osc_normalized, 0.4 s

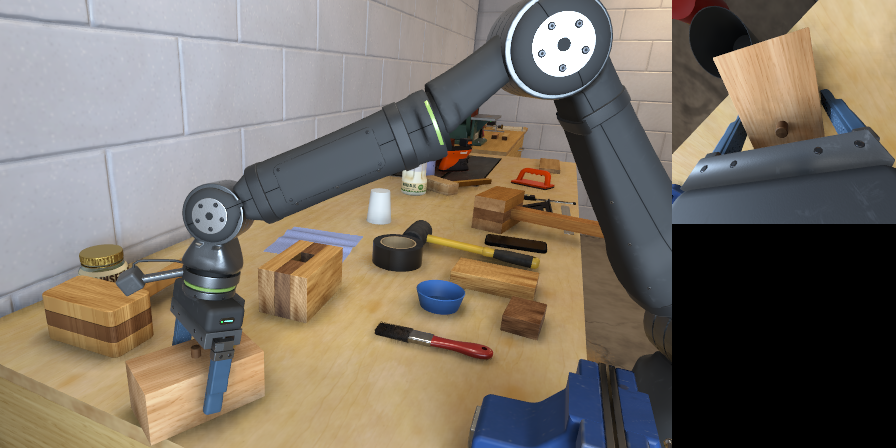R 606 284 935, 9 18 -98, 89 -45 0, 98. Camera 232 673 1318, 40 -86 -31, -90 -43 3

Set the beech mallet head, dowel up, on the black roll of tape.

[0.004, 0.003, -0.010, 0.000, 0.000, 0.000, 0.11]
